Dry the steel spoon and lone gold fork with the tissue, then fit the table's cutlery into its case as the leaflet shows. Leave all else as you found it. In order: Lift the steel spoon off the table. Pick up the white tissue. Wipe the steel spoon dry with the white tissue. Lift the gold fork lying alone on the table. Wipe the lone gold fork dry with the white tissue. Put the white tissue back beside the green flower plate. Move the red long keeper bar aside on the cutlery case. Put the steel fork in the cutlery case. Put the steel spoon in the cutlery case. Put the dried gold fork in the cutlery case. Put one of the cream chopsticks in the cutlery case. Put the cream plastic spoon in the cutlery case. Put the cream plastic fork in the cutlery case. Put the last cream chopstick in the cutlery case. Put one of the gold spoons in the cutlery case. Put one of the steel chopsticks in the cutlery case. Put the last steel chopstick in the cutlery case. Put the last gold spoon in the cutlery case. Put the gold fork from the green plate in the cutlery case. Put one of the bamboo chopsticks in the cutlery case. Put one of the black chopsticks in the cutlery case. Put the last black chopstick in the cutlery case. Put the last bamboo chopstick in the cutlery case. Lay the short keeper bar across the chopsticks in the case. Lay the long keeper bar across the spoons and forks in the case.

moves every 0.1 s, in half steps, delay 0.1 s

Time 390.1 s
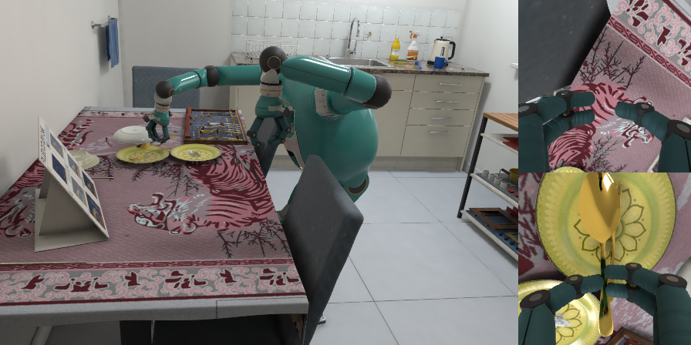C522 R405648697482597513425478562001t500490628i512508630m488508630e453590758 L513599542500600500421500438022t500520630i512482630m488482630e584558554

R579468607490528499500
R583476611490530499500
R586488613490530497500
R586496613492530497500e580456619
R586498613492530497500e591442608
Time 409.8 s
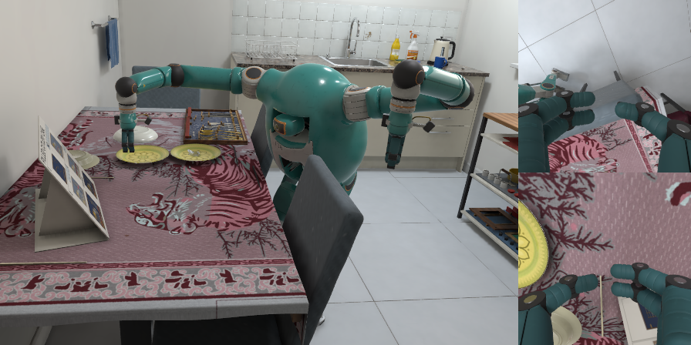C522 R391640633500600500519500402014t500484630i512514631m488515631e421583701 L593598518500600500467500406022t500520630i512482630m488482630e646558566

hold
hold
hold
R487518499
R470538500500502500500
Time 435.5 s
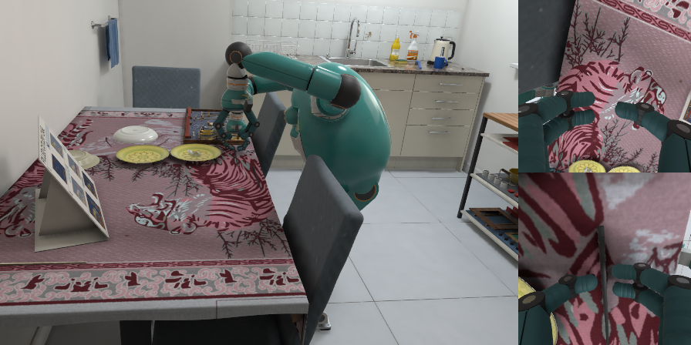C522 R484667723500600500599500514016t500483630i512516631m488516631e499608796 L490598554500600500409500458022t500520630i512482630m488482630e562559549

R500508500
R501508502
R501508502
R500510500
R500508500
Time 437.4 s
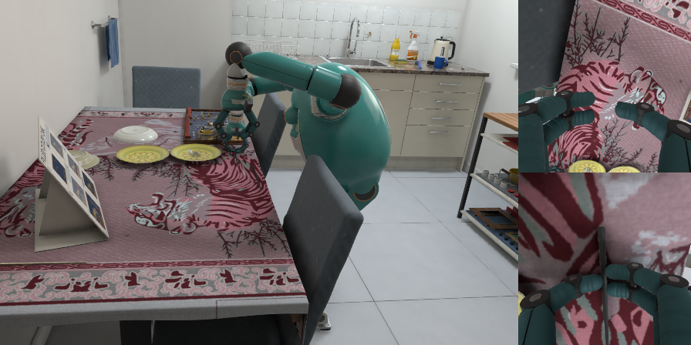C522 R484669723500600500599500514003t500489630i512509631m488508631e499609796 L490598554500600500409500458022t500520630i512482630m488482630e562559549

Rt500502498i500498499
R498500501t500504498
Rm500499499
R500498500i500498499m500498499
R500494500m500497499
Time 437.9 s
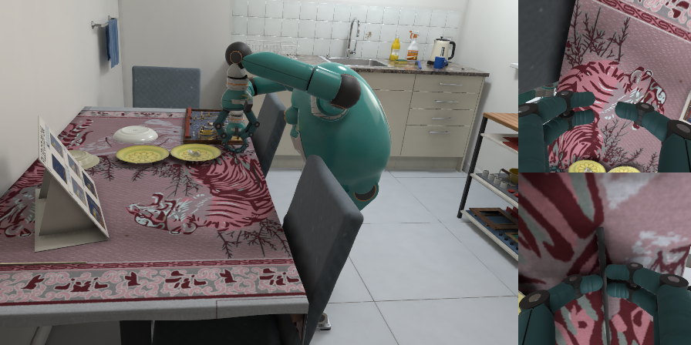C522 R484669723500600500599500514003t500489629i512509630m488509630e499609796 L490598554500600500409500458022t500520630i512482630m488482630e562559549

R499486498i500497499
R499480498
R500472500
R500464500
R500456500
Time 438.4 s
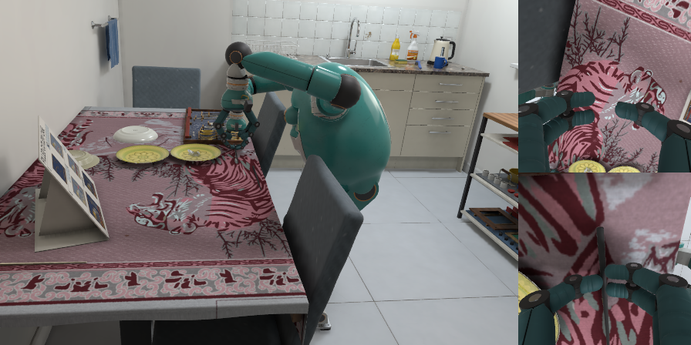C522 R484663723500600500599500514002t500489629i512508631m488508631e498606796 L490598554500600500409500458022t500520630i512482630m488482630e562559549

R500456500
R500472500
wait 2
R500500500
R501498502
R497490516500506500500
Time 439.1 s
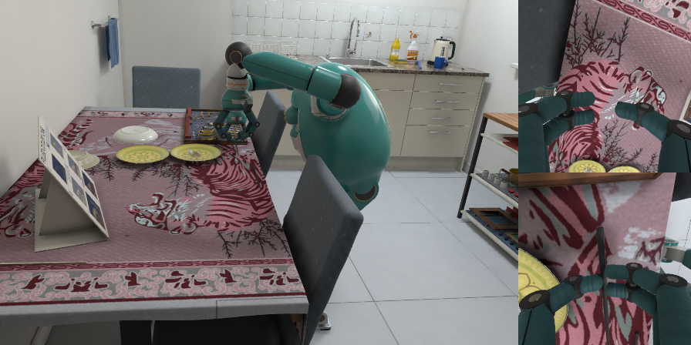C522 R484657723500600500599500514002t500489629i512508631m488508631e497603796 L490598554500600500409500458022t500520630i512482630m488482630e562559549

R492480536500514500500
R487464567500524500500
R484450595500536500500
R481450615500542500500
R480458624500546500500e596404566
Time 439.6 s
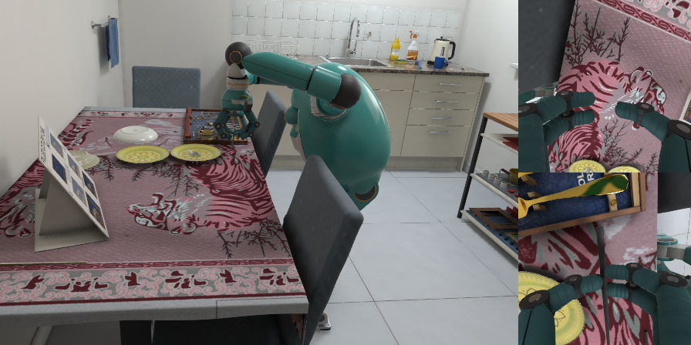C522 R482649736500600500600500496002t500489629i512508631m488508631e506594807 L490598554500600500409500458022t500520630i512482630m488482630e562559549

R479470628500548500500e597402549
R480482630502548499500e590408533
R481492632502548499500
R480498630500548500500
R479498632501548502500
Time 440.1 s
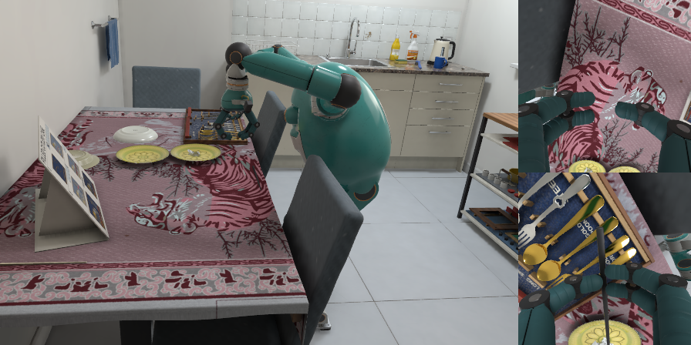C522 R476642773500600499586499449002t500489629i512508631m488508631e534566819 L490599554500600500409500458022t500520630i512482630m488482630e562558549

R481502632502550499500
R482502631502550499500
R482506631502548499500
R482516629502548499500
R483528627500548500500
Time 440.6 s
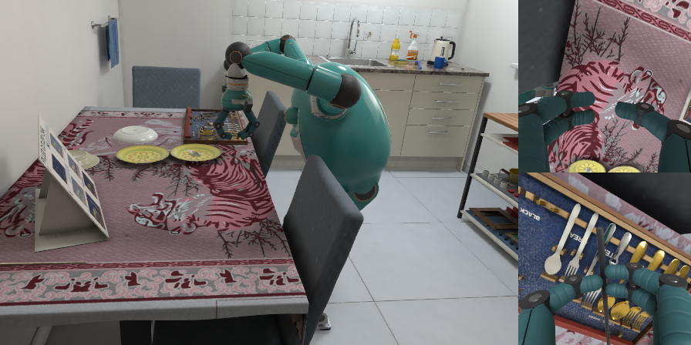C522 R471643808500600499555499416002t500489629i512508631m488508631e540560819 L490598554500600500409500458022t500520630i512482630m488482630e562558549

R483542621501546502500
R486550609503542501500
R488548590502534499500t500502500i500497498
R490542568502526499500
R493532546502518499500
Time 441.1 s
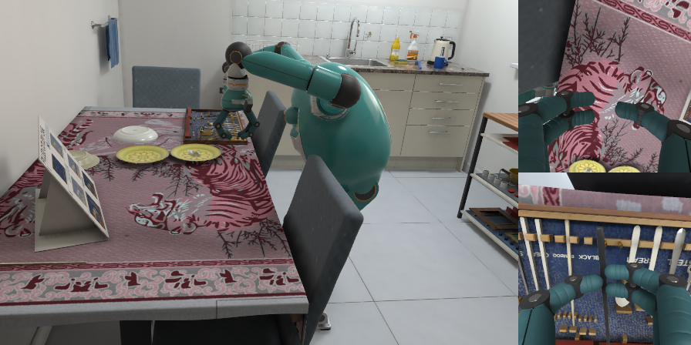C522 R467653835500600498522498403002t500489629i512508631m488508631e535569820 L490598554500600500409500458022t500520630i512482630m488482630e562558549

R498520528502510499500
R500508513503504501500
R499504503501502502500t500503498i500499500m500498499
hold
hold
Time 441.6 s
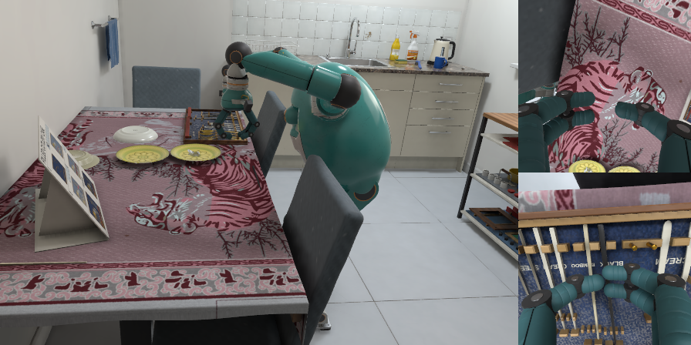C522 R466658842499600499513499401000t500492628i512506629m488506629e533575821 L490598554500600500409500458022t500520630i512482630m488482630e562558549

R500500500i500499500m500499500
R500500500
R491504497504498501500i500500501m500500501
R474510491509494503500t500496501i500504501m500504501
R463516489514490504500t500493501i500508501m500508501
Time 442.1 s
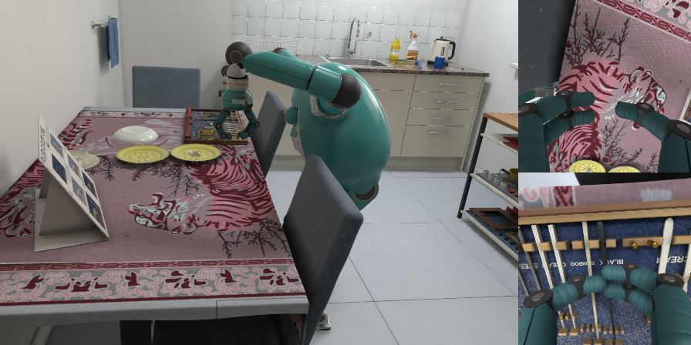C522 R464659841499600501514501401000t500493628i512505629m488505630e532575820 L490598554500600500409500458022t500520630i512482630m488482630e562558549

R463518489514490506500t500492502i500509501m500509501
R474520491512492505500
R489520497
R496516499
hold
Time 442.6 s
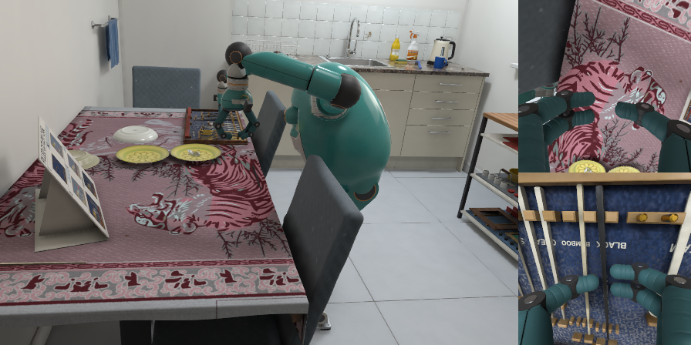C522 R458663840495599510520511403012t500485630i512514631m488514631e529580820 L490598554500600500409500458022t500520630i512482630m488482630e562558549

R500502500
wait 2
R500502500
R500504500
R500508500
R501508502
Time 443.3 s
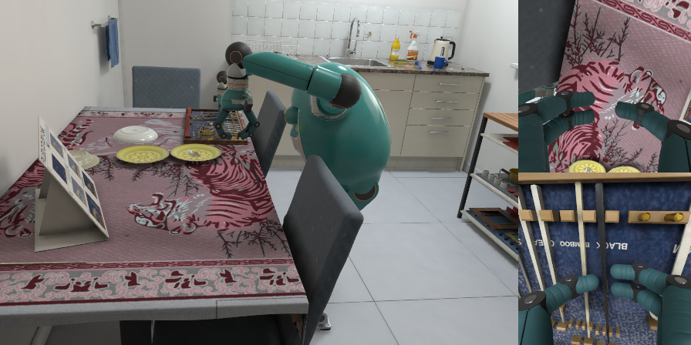C522 R457665840495599510520511403013t500485630i512514631m488514631e529581820 L490598554500600500409500458022t500520630i512482630m488482630e562558549

R501508502
R500508500
R498506501
R499504503
R500500500
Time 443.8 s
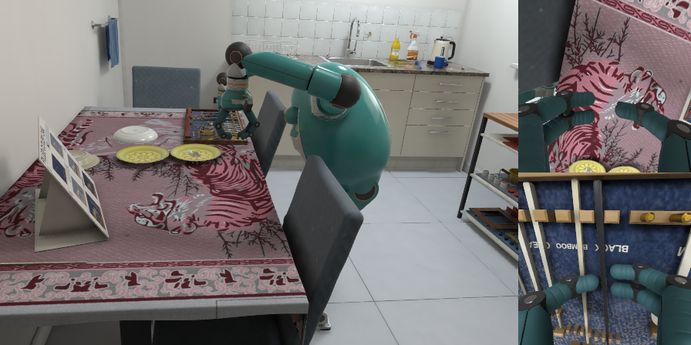C522 R457666840495599510520511403013t500485630i512514630m488514631e528582820 L490598554500600500409500458022t500520630i512482630m488482630e562558549

hold
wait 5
Rt500506500i500496501m500496500
Ri500495500m500495500
Rt500506500m500495500
Rt500504500i500495500m500495500
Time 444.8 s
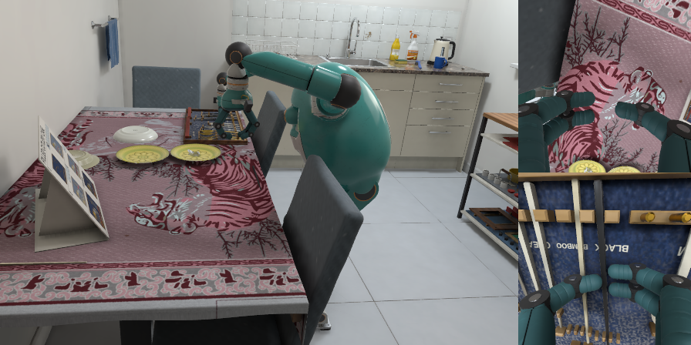C522 R457666840495599510520511403004t500490630i512510631m488510631e528582820 L490598554500600500409500458022t500520630i512482630m488482630e562558549

Rt500499500i500495500m500495500
Rt500499499i500500499m500499499
Rt500502497i500499498m500499498
Rt500504497m500499498
Ri500498499
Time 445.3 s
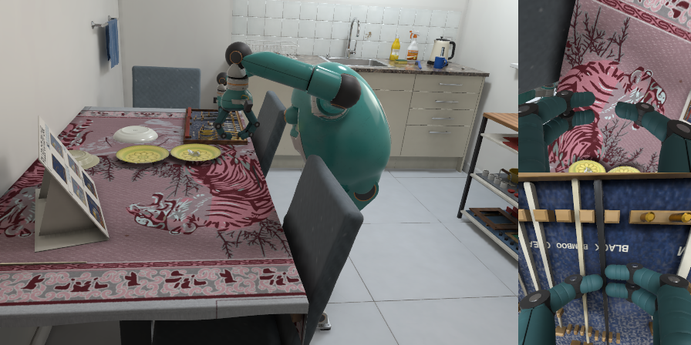C522 R457666840495599510520511403001t500490628i512509630m488508630e528582820 L490598554500600500409500458022t500520630i512482630m488482630e562558549

R500498500
R500494500
R498488501m500498499
R498482501
R500478500
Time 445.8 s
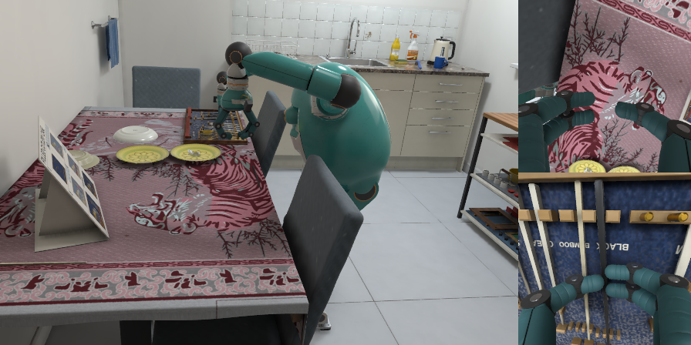C522 R457664840495599510520511403001t500490629i512509630m488508630e529581820 L490598554500600500409500458022t500520630i512482630m488482630e562558549

R500478500t500503499i500497499
R500488500
R500496500
Ri500497498
hold
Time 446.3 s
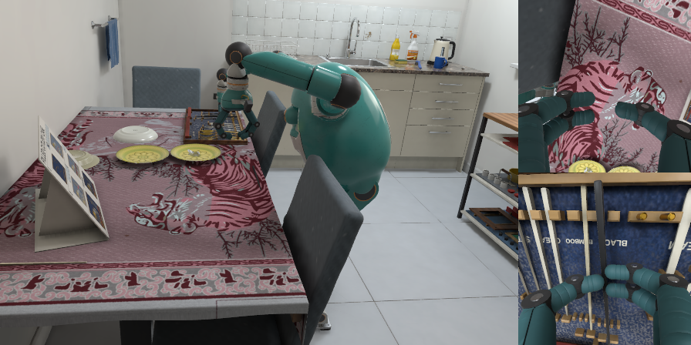C522 R457661840495599510520511403001t500491629i512509630m488508630e529579820 L490598554500600500409500458022t500520630i512482630m488482630e562558549

R500500500498500501500
R497502503495508504500
R496504508492514507500
R497512505494510506500
R499518504497504503500
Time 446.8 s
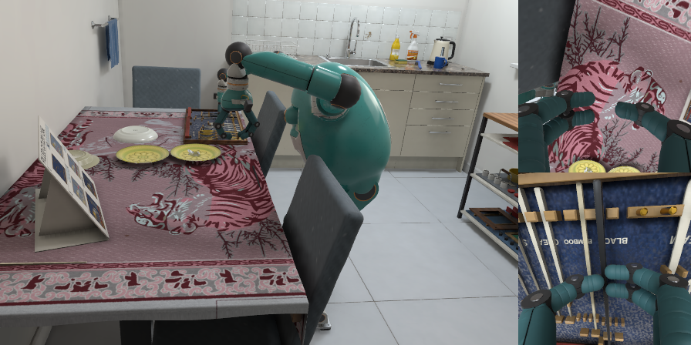C522 R457662841492600506513507401001t500490629i512508630m488508630e529580820 L490598554500600500409500458022t500520630i512482630m488482630e562558549

R503516501499502498500
R506512500501500496500
R504512501502500493500
R502512499501500491500
hold
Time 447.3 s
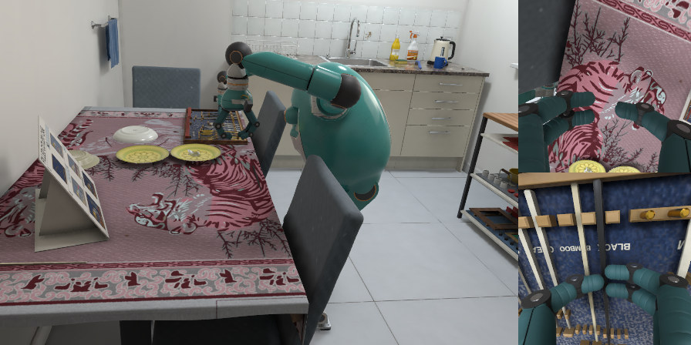C522 R457666841497600506513506401001t500490629i512508630m488508630e527583819 L490598554500600500409500458022t500520630i512482630m488482630e562558549

R498502501t500502499m500498500
Rt500501500i500499500m500499500
Rt500499500i500501500m500501500
R500502500499500498500t500498500i500502500m500503500
Rt500496500i500504500m500504500
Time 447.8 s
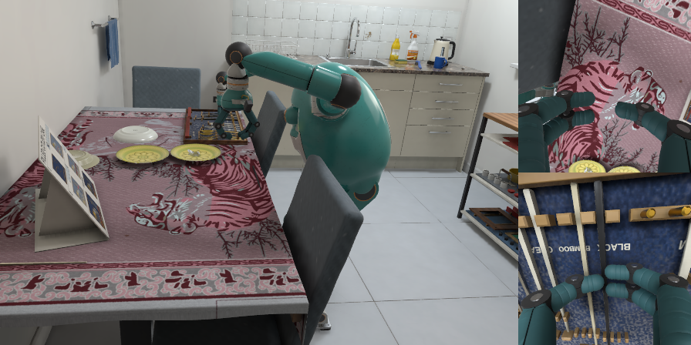C522 R457666841497600506513506401001t500490629i512509630m488509630e527584819 L490598554500600500409500458022t500520630i512482630m488482630e562558549

Rt500495500i500505500m500505500
hold
Ri500502500
hold
Rt500499500
hold
R500496500
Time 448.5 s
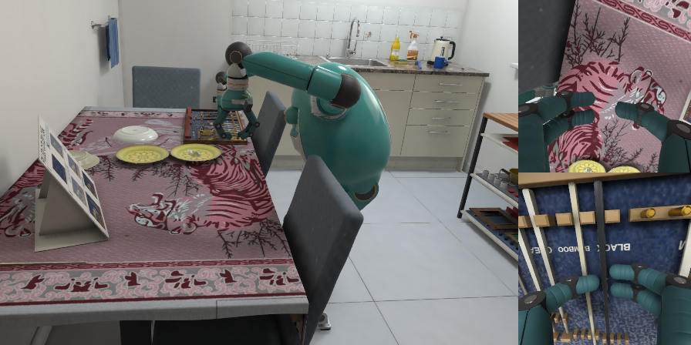C522 R457666841498600506513506401012t500485629i512513630m488514630e527584819 L490598554500600500409500458022t500520630i512482630m488482630e562558549

R500492500
hold
Ri500501500
hold
hold
R500476500
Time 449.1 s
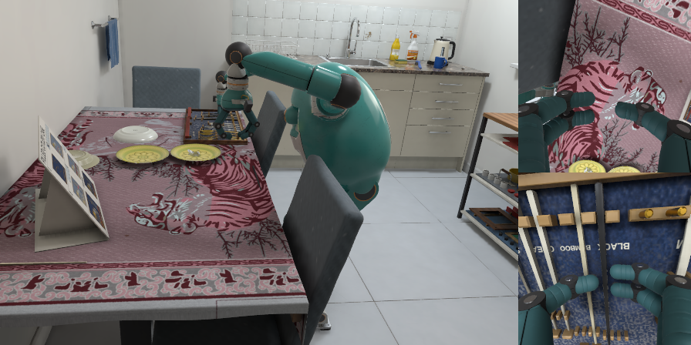C522 R457665841498600506513506401012t500485629i512514630m488514630e527583819 L490598554500600500409500458022t500520630i512482630m488482630e562558549

R501452491500498500500
R511440455500488500500
R521444414500476500500t500499500i500501500m500502500
R529452386499470498500
R533460377499468496500
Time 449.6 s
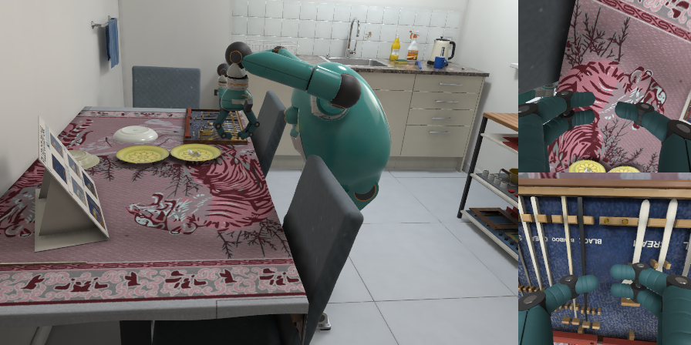C522 R461653828497600506525507403013t500484629i512515630m488515630e532574820 L490598554500600500409500458022t500520630i512482630m488482630e562558549

R534470374497466497500
R535476370497466497500
R537484369497466497500
R535490370497464497500
R534494368497464497500
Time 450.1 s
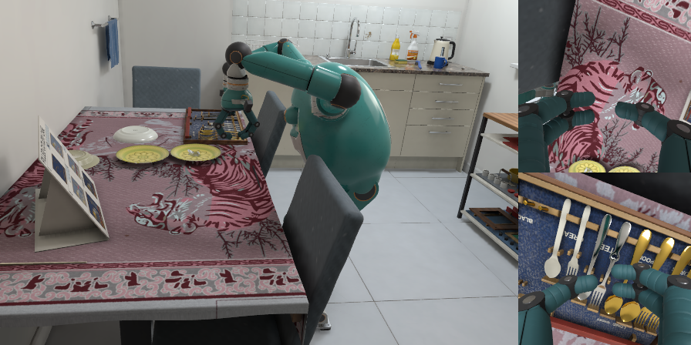C522 R471646795498600505553506416015t500484629i512515630m488516630e537564819 L490598554500600500409500458022t500520630i512482630m488482630e562558549

R534498368497466497500
R534500368497466497500
R534500368497466497500e438562488
R534500368496466499500
R534500368497466499500
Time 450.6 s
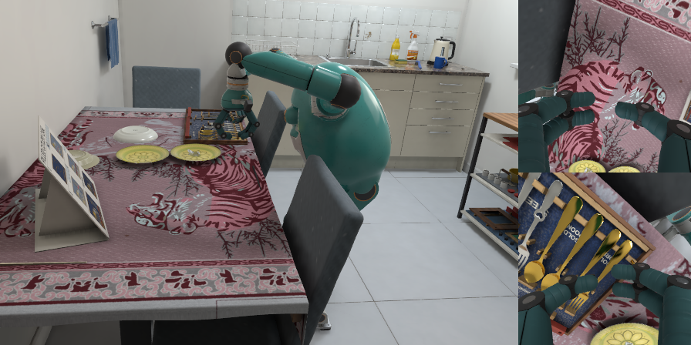C522 R481646756498600503580503440015t500484629i512515630m488516630e522580817 L490598554500600500409500458022t500520630i512482630m488482630e562558549

R537500369497466497500
R538500367497466497500
R538500368497466497500
R538500368497466499500e401554386
R538506368497466499500e411544377
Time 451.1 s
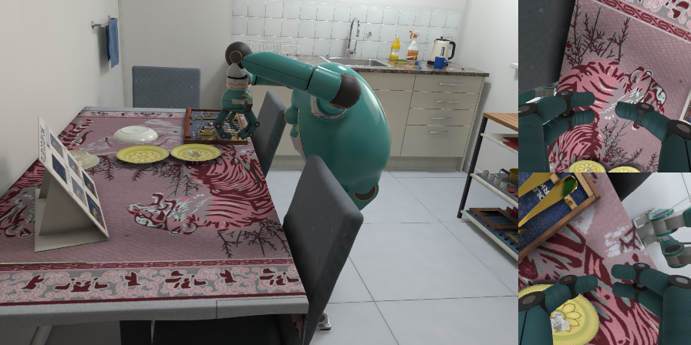C522 R490646725499600502594501465015t500484629i512515630m488516630e500597800 L490598554500600500409500458022t500520630i512482630m488482630e562558549

R541514370497464499500e421520368
R542526372497466499500e437516367
R540532374497468499500
R540542379497468497500
R536546388497470499500
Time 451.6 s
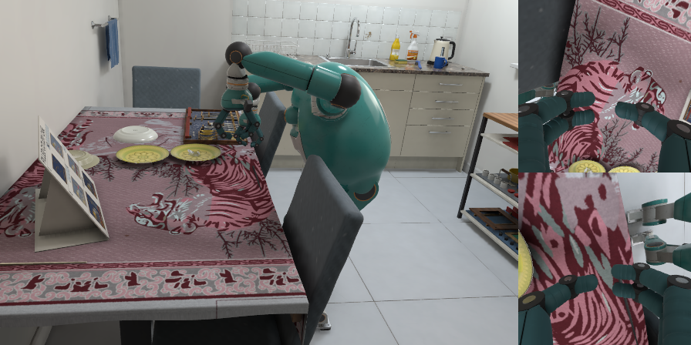C522 R501653688500600501600500499015t500484629i512515630m488516630e479607757 L490598554500600500409500458022t500520630i512482630m488482630e562558549

R530542407496474501500
R525534425496480501500
R517524448497486499500
R509514468497492499500
R504506486
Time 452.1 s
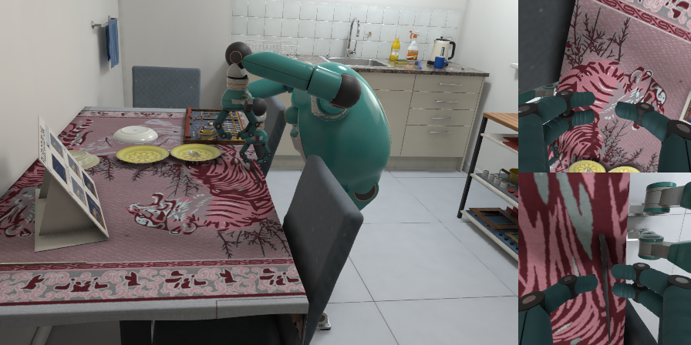C522 R506661670500600500599500516015t500484629i512515630m488516630e480612739 L490598554500600500409500458022t500520630i512482630m488482630e562558549

hold
hold
hold
R500504487
R504510472
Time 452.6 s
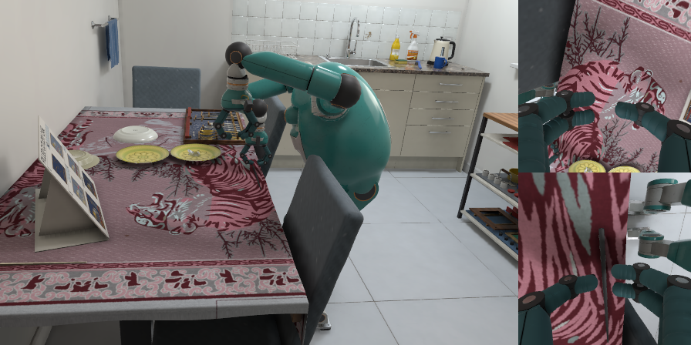C522 R506662668500600499599500516015t500484629i512515630m488516630e480613738 L490598554500600500409500458022t500520630i512482630m488482630e562558549

R505516461
R506520458
R504518472
R503516489501500502500
R499510498
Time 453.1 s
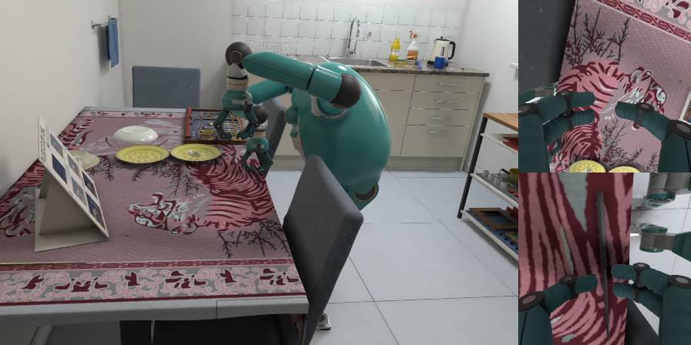C522 R507667660500600500599500516015t500484629i512515630m488516630e482615730 L490598554500600500409500458022t500520630i512482630m488482630e562558549

hold
R500500500
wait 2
R500504500
R500508500
R500508500
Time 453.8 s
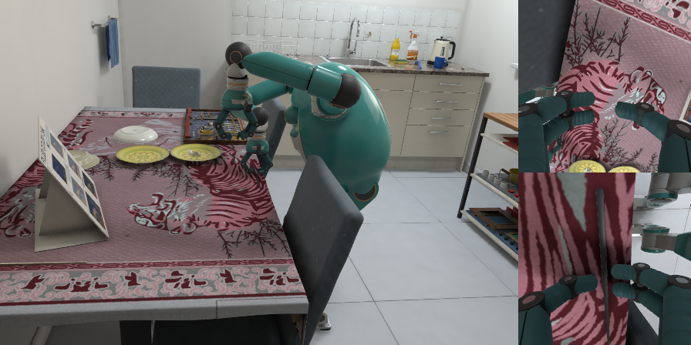C522 R507668660499600500599501516015t500484629i512515630m488516630e482615730 L490598554500600500409500458022t500520630i512482630m488482630e562558549

R500508500
R500510500
R500510500
R500508500
R500508500
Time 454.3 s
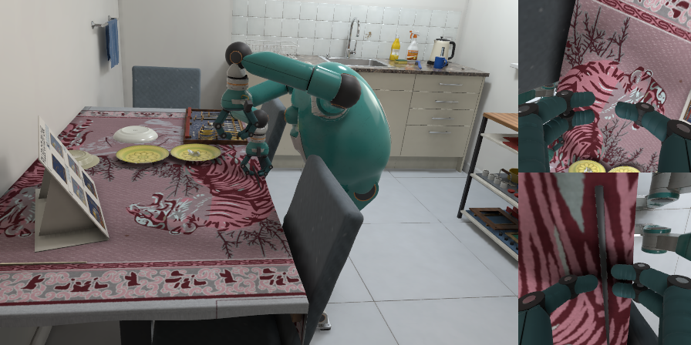C522 R507670660499600500599500516015t500484629i512515630m488516630e483616730 L490598554500600500409500458022t500520630i512482630m488482630e562558549

R500500500t500499501i500501501
Rm500500501
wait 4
Rt500505500i500495500m500495500
hold
R500500500m500495500
Rt500504500i500495500m500495500
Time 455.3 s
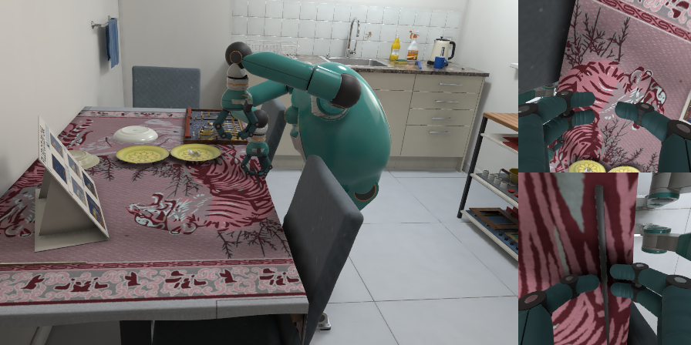C522 R507670660499600500599500516008t500487629i512512630m488512631e483616730 L490598554500600500409500458022t500520630i512482630m488482630e562558549

Ri500495500m500495500
Rt500503500m500495500
Rt500499500i500500499m500499500
Rt500501498i500499499m500499498
Rt500502498m500499498
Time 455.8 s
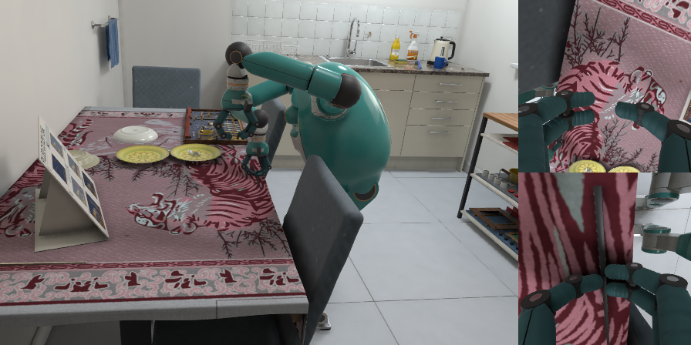C522 R507670660499600500599501516003t500489630i512509631m488508631e483616730 L490598554500600500409500458022t500520630i512482630m488482630e562558549

R500498500t500504498i500498499m500497498
R500492500m500498499
R500486500t500503499
R500478500i500497499
R500468500m500497499
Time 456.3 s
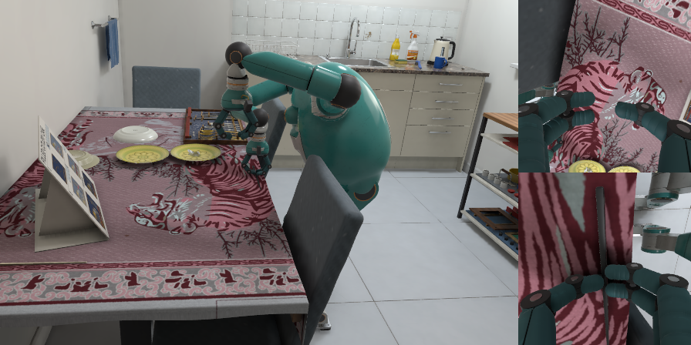C522 R507668660499600500599501516001t500490629i512508630m488508630e482615730 L490598554500600500409500458022t500520630i512482630m488482630e562558549

R500460500
R500456500
R500460500
R500478500
R500494500
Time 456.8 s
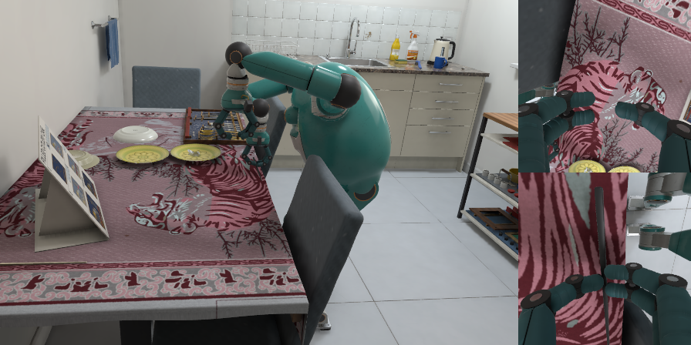C522 R507658660499600500599501516001t500490629i512508630m488508630e481610729 L490598554500600500409500458022t500520630i512482630m488482630e562558549

R500500500
hold
R497498505e496492508
R491488526499506498500e486468528
R481476554499514498500e480462557
R467462588500524500500e483466593
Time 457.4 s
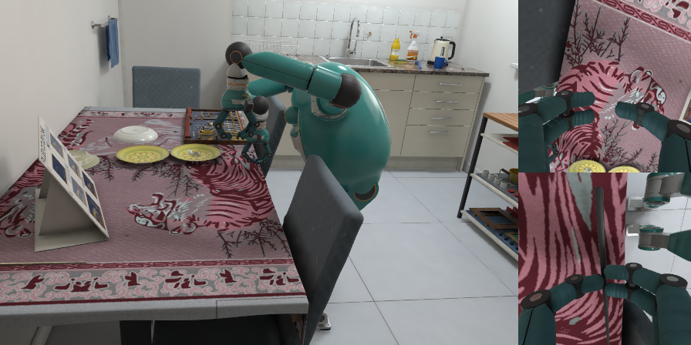C522 R507656663500600500599500514001t500490629i512508630m488508630e479607731 L490598554500600500409500458022t500520630i512482630m488482630e562558549

R456454614500530500500
R452454628502532499500
R451462633502534499500
R452470634502536499500
R453480636502536499500
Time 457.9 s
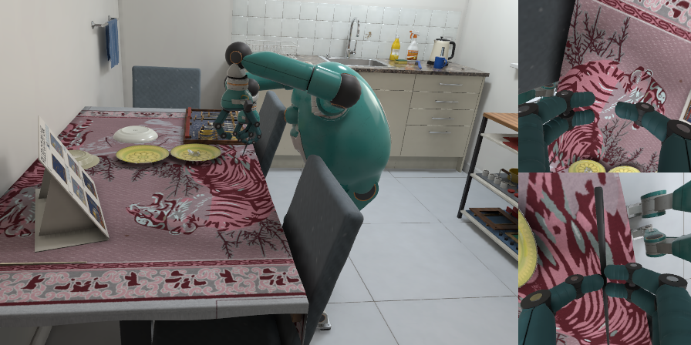C522 R495644696499600499599500484001t500490629i512508630m488508630e481597772 L490599554500600500409500458022t500520630i512482630m488482630e562558549

R453490638502536499500
R455496638503536501500e587454636
R460500638503534501500e598454620
R462500640503534501500e609452608
R466500640500536500500
